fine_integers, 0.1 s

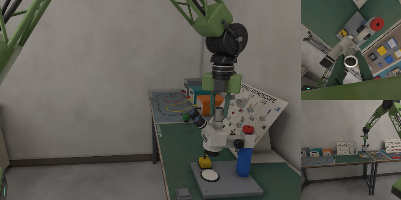R 817 -140 256, 1 1 -100, 51 -86 -1, 31. Base. Camera 307 -531 498, 51 81 -29, 84 -54 -2
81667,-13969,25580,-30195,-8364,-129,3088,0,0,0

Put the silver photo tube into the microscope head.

81667,-13970,25180,-30189,-8364,-128,1849,2,-2,-1
